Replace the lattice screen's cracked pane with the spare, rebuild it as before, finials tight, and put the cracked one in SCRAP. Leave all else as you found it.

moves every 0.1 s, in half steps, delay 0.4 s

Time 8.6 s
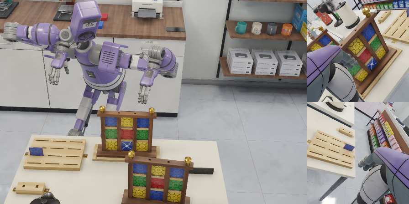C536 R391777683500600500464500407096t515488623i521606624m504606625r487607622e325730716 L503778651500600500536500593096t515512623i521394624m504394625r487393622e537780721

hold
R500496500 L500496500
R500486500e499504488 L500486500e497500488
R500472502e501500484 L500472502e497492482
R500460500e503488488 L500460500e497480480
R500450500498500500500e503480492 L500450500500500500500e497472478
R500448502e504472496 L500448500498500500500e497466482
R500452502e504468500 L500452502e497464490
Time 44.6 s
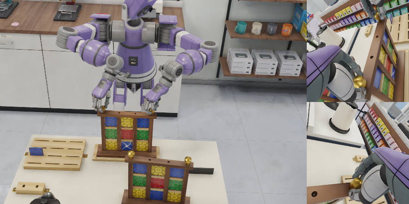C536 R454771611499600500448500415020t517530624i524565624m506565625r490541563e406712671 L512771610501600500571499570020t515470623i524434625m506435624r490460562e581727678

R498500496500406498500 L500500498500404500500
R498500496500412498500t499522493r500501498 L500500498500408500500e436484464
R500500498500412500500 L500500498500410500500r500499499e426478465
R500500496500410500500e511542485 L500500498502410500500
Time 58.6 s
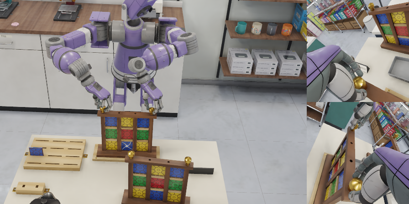C536 R453770610499600500589501455027t515526624i524568625m506569625r490543556e390730677 L511770610500600500424500565027t515474624i523431625m506433625r490458556e553711667

R502498498500598500500i500501500m500501500r500499505 L500500500500596502500i500499500r500502506
R502500498498598500500r500499505 L502500500500594502500t501501500r500501505e548522529
R500500498500594500500r500498504 L502500500500592500500
R500500500500590500500r500499503e564482464 L500500498500588502500
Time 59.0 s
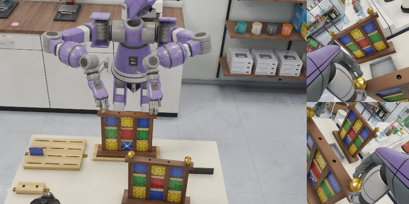C536 R454770611499600501540501408029t515525624i523569625m506569625r490542559e385724681 L512770610501600500484500599029t514475624i523431625m506431625r490459559e570713673

R500502500500588502500e574478463 L500502498502586502500
R500500498502590502500 L502500498500588500500e489550483
R500498500502594502500e586490469 L502500498500594500500
R500500502502588502500e583478477 L500502500500588500500e456542465
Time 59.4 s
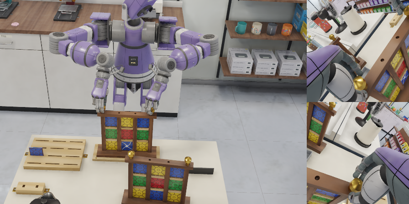C536 R454770611501600500469500405030t515524624i523570625m506570625r490540565e394722675 L512770610501600500553500585031t515476624i523430625m507430625r490460565e581718679

R500502500500552500500 L498502500500554502500
R500498500500518500500
hold
R500500502 L500498502498500498500
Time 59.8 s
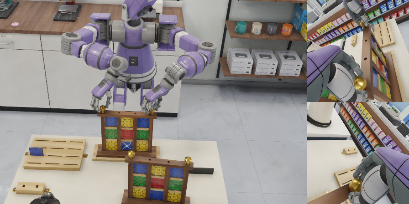C536 R454770610500600500416500446030t515524624i523570625m506570625r490540566e411718667 L512770610500600500595500532031t515476624i523430625m507430625r490460565e578728676

L500500500
L500500498500500500500
hold
hold
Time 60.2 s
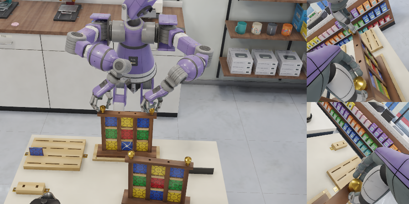C536 R454770611500600500408500460030t515524624i523570625m506570625r490540566e417716666 L512770610500600500599500517031t515476624i523430625m507430625r490460565e574731673

R500500500500498500500t500502500i500498500m500497500e500486504 L500500500500496500500t500497500i500502500m500503500
R500500500500494500500t500507500i500493500m500491500e500482504 L500502500500494500500t500492500i500508500m500508500
R500498500500494500500t500510500i500490500m500489500e498486504 L502500500500494500500t500489500i500511500m500511500
R500500500500488500500t501500500i500501500m500501500e492490504 L500500500500488500500t500499500i500499500m500499500
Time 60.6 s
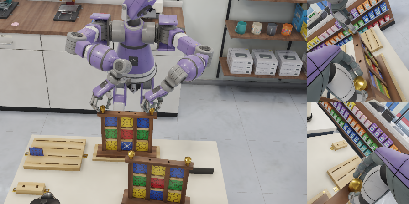C536 R454770610500600500408500460030t515524624i523570625m506570625r490540566e417716666 L512770610500600500599500517031t515476624i523430625m507430625r490460565e574731673

R500500500500456500500t501508498i499500499m500499498r500500498 L500500500500456498500t501492497i499500499m499501498r500499499
R500502500500422500500t501517494i499496498m499495496r500500497 L502502500500422498500t502482494i499504498m499505496r500500497
R498500500500410500500t501520493i499492497m499492496 L498500502500410500500t503480493i499508497m499508496e534466530
R496498500500412500500t500518494i499493498r500500497 L496498502500412502500t503483494i499510497m500507497r500500497
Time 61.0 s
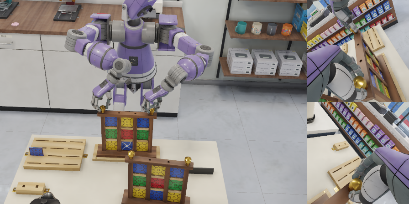C536 R454770610500600500410500456022t515527625i524564626m506564626r490540566e417714667 L512770610500600500598500521022t515473625i524436626m507436626r490460565e575731673

R496498498500410498500t499519494i499491498m500489496r500500497 L496498500500410502500t504481494i498512497m500510497r500500497
R498498498500404498500 L498498498498406502500e487490491
R498498500500404500500r500500497 L498498498498404500500m500509497r500500497
R498498500500406500500e450520531 L498498498500404500500
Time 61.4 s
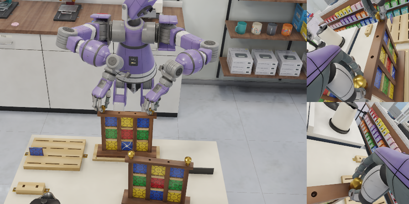C536 R454770611499600500447500415020t517530623i523565624m506565624r490540563e406713671 L512771610501600501572499570020t514470623i524434625m506435624r490460563e581726678

R498500498500406498500 L498498498500404500500t504479493r500499497
R500500498500408498500t499519494i499491497r500501498 L498498498500408500500
R500498498500410498500 L498500498500410500500e424480463
R500498498500412498500e511544483 L498500498502410500500r500499499
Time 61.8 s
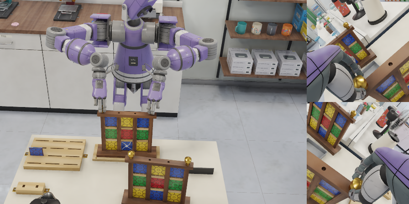C536 R454770611499600500515501401020t517530624i523565625m506565625r490540559e390717679 L512771610500600500509500600020t514471624i523435625m506437624r490460559e579723677

R500500498500404500500r500501499e530556470 L500500500502404498500e410484468
R500500500500406500500 L500500500502406498500e408474476
R502500500500440498500 L500500500502440498500t505479493m500507497r500499499
R502500502500476500500r499501499 L500500502500476500500
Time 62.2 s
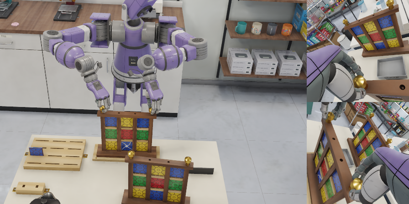C536 R454770611499600500575501434020t516530624i524564625m506565625r490541557e386723681 L512771610499600500443500582020t514471624i523435625m506437624r490459557e566719670

hold
L500500500502500500500
L500500498
hold
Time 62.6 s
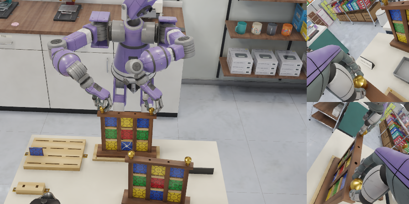C536 R454770610501600500598499482020t515529624i524564624m506565625r490542557e393731675 L512770610500600500409500542020t514471624i523435625m506436624r490458556e550715665

Rt500517495i499494499m500491497
Rt499515496i499495499m500493498
Rt500517494i499494498m500492497
Rt500514496i499495499m500493498 Lt505484495i499508497m500506498
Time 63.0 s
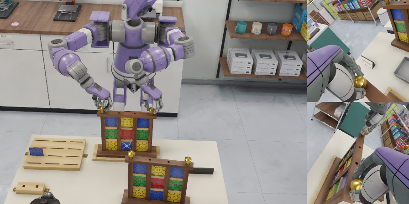C536 R454770611500600500598500482020t515529624i524564624m506565625r489543556e393731675 L512771610500600500409500541020t514471624i523435625m506436624r490457555e549716665

R500500498500504500500t500505499i500498500m500498499 L500500500500502500500t502495499i500503499m500502499e498488502
R500498498500506500500t501500500i500501500m500501500 L500498500500506500500t500501500i500499500m500499500e500482504
R500500500500506500500t500499500i500502500m500501500 L500498500500508500500m500499500e500484504
R500500500500514500500t500499500i500502500m500502500 L502500500500512500500t500502500i499499500m500498500e506486506
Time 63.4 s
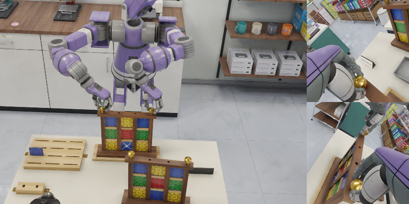C536 R454770611500600500598500482020t515529624i523564625m506565625r489543556e393731675 L512770610500600500409500541020t514471624i523435625m506436624r490457555e549716665

R500500500500546500500t500498500i500503500m500502500 L500500498500544500500t500502500i500498500m500498500
R500502500500576500500m500502500 L500500500502578500500t500502500m500497500
R500498502500590500500 L502498502500590500500
R502498500500592500500t500499500m500501500r500499502 L502500502500590500500m500499500r500500501
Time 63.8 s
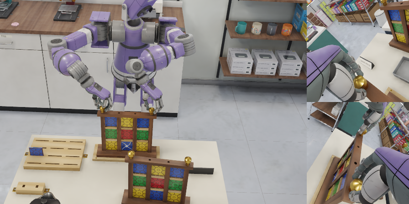C536 R454770611500600500597500477024t515526624i523565625m506566625r489543556e393731675 L512770610500600500411500546024t514473624i524433625m506435625r490457555e549713666

R502500500500592500500i500501500m500501500r500499505 L500500500500592500500i500499500m500499500r500502505
R500500500500596500500t500499500e511488491 L500502500500596502500t501501500r500501505
R500498498498600500500i500501500r501499505 L502500500500598502500r500501505
R502500498498598500500r501499505 L502500500500596502500r500501506e550520531
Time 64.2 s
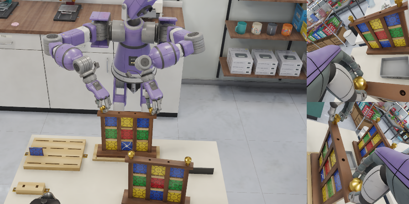C536 R454770611499600500570501429028t515525624i524568625m506568625r489543556e386727680 L512770610501600500449500586029t514475624i524431625m506432625r490457555e561712670

R502498498500594500500 L502498498500592500500
R500500498500590500500r500499503e564484464 L502500498500588500500
R498504498500590500500e572480463 L500502498502588502500m500499501
R500500500500590502500 L500500498500588502500r500500501e491552483
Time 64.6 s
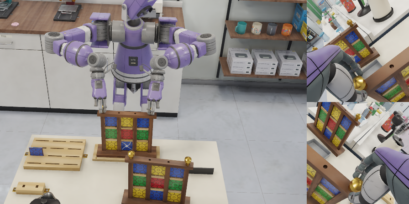C536 R454770611500600500505500400030t515524624i524569625m506569625r490541562e388724679 L512770610501600500520500598030t515476624i524430625m506431625r490459561e577716677

R500500502502594502500e586490467 L500500500500594500500e472560470
R502500502502590500500i500501500e585478477 L502500500500590500500
R500500500502558500500 L500502500500558500500
R500498500500520502500 L498500500498520500500
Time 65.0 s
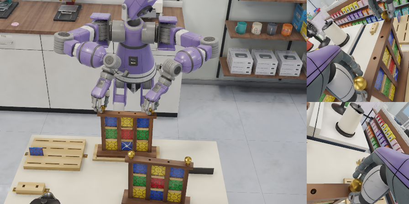C536 R454770610500600499441500419030t515524624i524569625m506569625r490540566e401720671 L512770610500600501577499564031t515476624i524430625m506430625r490460565e581722679

hold
L500498502500500500500
R500500500
Rt500502500i500499500m500497500 L500500498t500498501i500503500m500503500
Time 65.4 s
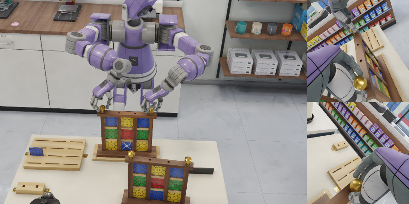C536 R454770610500600500408500460030t515524624i524570625m506569625r490540566e417716666 L512770610500600500599500517031t515476624i524430625m506430626r490460566e574730673

R500500500500496498500t500508500i500493500m500492500e498488502 L500500498500496500500t500493501i500508500m500509500
R500500500500494498500t500511500i500489500m500490500e498482504 L500500500500494498500i500506500m500506500
R498498500500494500500t500504500i500492500m501500500e498486504 L500500500500494498500t501492498i500504499m500504498r500500499
R500500500500488500500t501507497i499501499m500497497r500500499e492486506 L500500500500488500500t502485495i499507497m500507496r500500497
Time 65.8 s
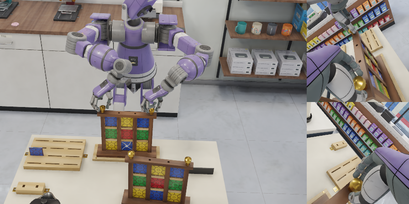C536 R454770611499600500408499460030t515524624i524570625m506569625r490540566e418716666 L512770610500600500599500517031t515476624i524430625m506430626r490460566e574730673

R500502500500456500500t501516494i499498498m500493496r500500497 L500502500500456500500t503477492i498511496m499511495
R500500500500422500500 L500500500500422500500m499510496r500500497
R498498500500410500500t501516495i499494498m500491497r500500497 L500498502500408500500i498511497r500500497
R498498500500410500500t500517495i499493498m500490497r500500497 L500498502498410500500m500510496r500500497
